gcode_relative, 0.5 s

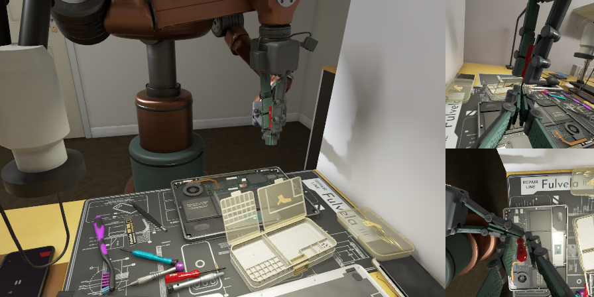R 456 -261 179, 6 7 -100, 77 -64 0, 24. L 457 -247 132, 26 -96 -5, -96 -26 -7, 1. Camera 570 -888 422, -31 84 -45, 93 36 3

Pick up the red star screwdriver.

T1 G91 G1 X0.1 Y0.1 Z0.0 A0.0 B0.0 C0.0 S0.0
T2 G91 G1 X0.4 Y0.2 Z0.1 A0.0 B0.0 C0.0 S0.2
